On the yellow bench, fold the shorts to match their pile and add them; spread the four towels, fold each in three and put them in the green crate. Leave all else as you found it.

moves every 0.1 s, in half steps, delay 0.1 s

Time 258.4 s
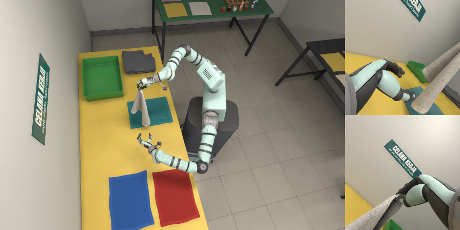C560 R470768444445582485420443479000t513535604i518542606m503542606e543755524 L481832393496526597600500504050t513492604i517429605m504429605e578831340

hold
hold
hold
hold
hold
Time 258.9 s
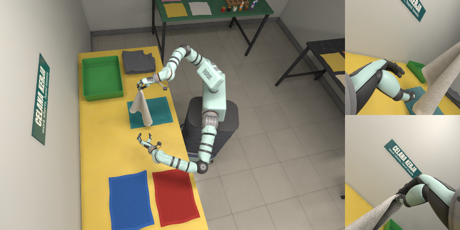C560 R470768444445582485420443479000t513535604i518542606m503542606e543755524 L481832393496526597600500504050t513492604i517429605m504429605e578831340

hold
hold
hold
hold
hold
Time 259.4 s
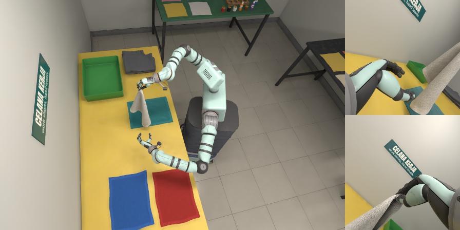C560 R470768444445582485420443479000t513535604i518542606m503542606e543755524 L481832393496526597600500504050t513492604i517429605m504429605e578831340

hold
hold
hold
hold
hold
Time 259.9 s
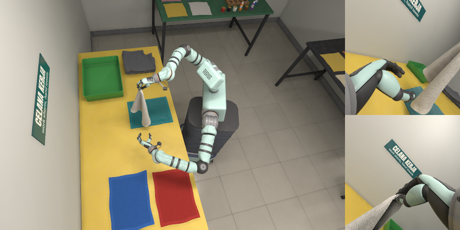C560 R470768444445582485420443479000t513535604i518542606m503542606e543755524 L481832393496526597600500504050t513492604i517429605m504429605e578831340

hold
hold
hold
hold
hold
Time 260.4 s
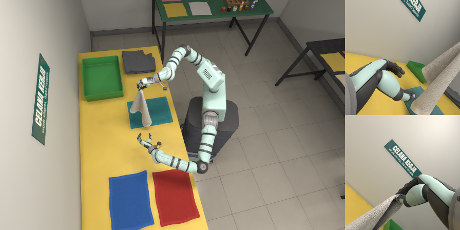C560 R470768444445582485420443479000t513535604i518542606m503542606e543755524 L481832393496526597600500504050t513492604i517429605m504429605e578831340

hold
hold
hold
hold
hold
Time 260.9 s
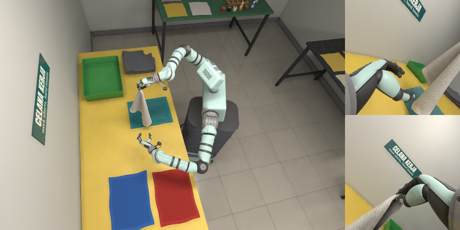C560 R470768444445582485420443479000t513535604i518542606m503542606e543755524 L481832393496526597600500504050t513492604i517429605m504429605e578831340

hold
hold
hold
hold
hold
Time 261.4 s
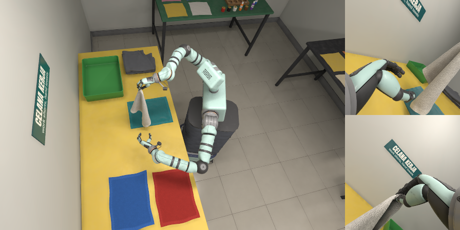C560 R470768444445582485420443479000t513535604i518542606m503542606e543755524 L481832393496526597600500504050t513492604i517429605m504429605e578831340

hold
hold
R503496506 L501496504 B500500501
R504496510500502500500 L499496508500502500500 B500500502
R502496512 L498496512 B500501504
R501496516500502500500 L496496515500502502500 B500501506
